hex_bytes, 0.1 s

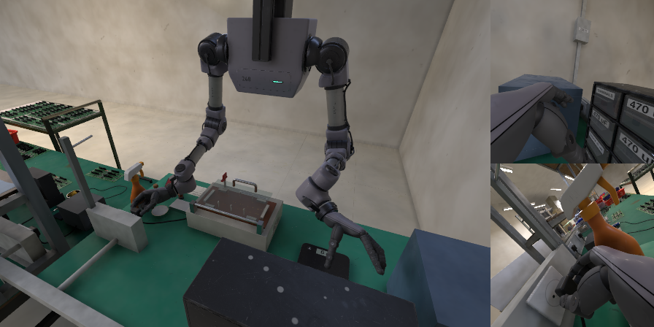R -418 655 728, -35 27 -89, -93 3 37, 29, tips 17 24 124, 22 69 125, 5 68 124, -12 43 56, -28 40 51. L 268 516 381, -8 61 -79, -86 35 37, 96, tips 15 12 123, 26 -105 124, 5 -106 125, -16 -106 122, -40 -102 103. Base. Camera 743, 0 51 86, 100 -1 0

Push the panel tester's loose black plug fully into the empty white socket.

8057FD8037F78217DCD977EB8028048008008008007FF80C800800800800800800800800800800800800000800800800800800800800800800800800800800800800800800800
